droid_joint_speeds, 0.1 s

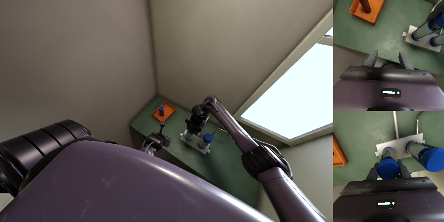R joints 50 1 -63 55 -83 -46 146, 481 25 163, -1 0 -100, -27 -96 0, 53. L joints -30 22 -31 123 36 -58 7, 349 165 174, 49 4 -87, 9 -100 1, 61. Torso joints 929. Base. Camera 120 35 849, 51 25 -82, 45 -89 0

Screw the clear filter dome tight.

[0.02, -0.04, 0.02, -0.09, -0.02, 0.01, 0.05, 0.39, 0.01, 0.00, 0.00, 0.00, -0.01, -0.01, 0.00, 0.45, 0.000, 0.000, 0.000, 0.00]
